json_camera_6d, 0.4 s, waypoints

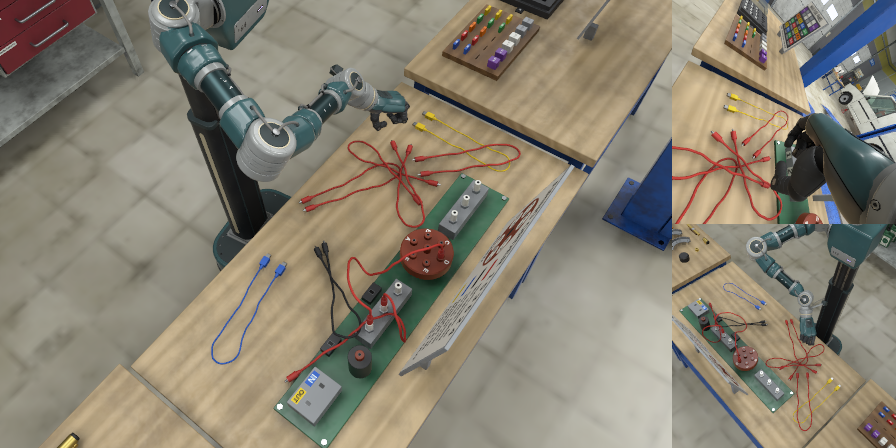R 146 -260 1525, 20 59 78, 88 -46 12, 12, tips 17 28 107, 17 66 108, 7 43 74, -10 40 66, -21 39 60. Base. Camera 2181, -5 -53 -85
{"arm": {"position": [0.146, -0.260, 1.525], "rotation": [-0.425, -0.665, 0.614, 0.882, -0.456, 0.118], "gripper": 0.012, "thumb": [0.017, 0.028, 0.107], "index": [0.017, 0.066, 0.108], "middle": [0.007, 0.043, 0.074], "ring": [-0.010, 0.040, 0.066], "little": [-0.021, 0.039, 0.060]}, "base": [0.000, 0.000, 0.000]}

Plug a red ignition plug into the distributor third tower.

{"arm": {"position": [0.141, -0.294, 1.559], "rotation": [-0.301, -0.851, 0.430, 0.947, -0.318, 0.032], "gripper": 0.012, "thumb": [0.017, 0.027, 0.107], "index": [0.017, 0.066, 0.108], "middle": [0.007, 0.043, 0.074], "ring": [-0.010, 0.040, 0.066], "little": [-0.021, 0.039, 0.059]}, "base": [0.000, 0.000, 0.000]}
